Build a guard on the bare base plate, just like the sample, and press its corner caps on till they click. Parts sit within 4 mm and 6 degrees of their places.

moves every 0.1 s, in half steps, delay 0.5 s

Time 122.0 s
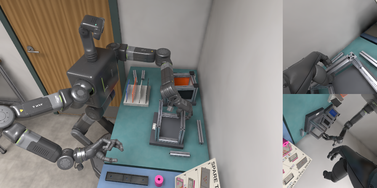C545 R468694349594500465535501593044t515517624i524575625m506576625r490540566l478539559e358640359 L556724419501600505402500518019t515471624i524437625m506438625r490457556l478458550e529670502

L500568502
L500552502e494522495
L502538502
L502524502
L500516502
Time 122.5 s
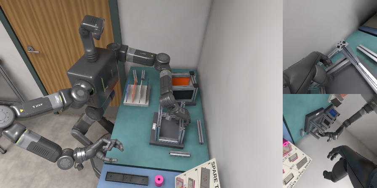C545 R468694349594500465535501593044t515517624i524575625m506576625r490540566l478539559e358640359 L556743419501600505402500518019t515471624i524437625m506438626r490457556l478458550e528680500

L500508502
L500504502
hold
L500500502
Lt500482495i499508498m499512494
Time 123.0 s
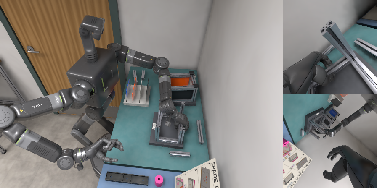C545 R468694349594500465535501594044t515517624i524575625m506576625r490540566l478539559e358641359 L556752419501600505402500518019t515471624i524437625m506438626r490457556l478458550e527685499

hold
hold
Lt500490498i499504499m500506498
L500496502t500499500i500499500m501500500
L500494502t500501500m500499500
L502488502i500498500m500498500
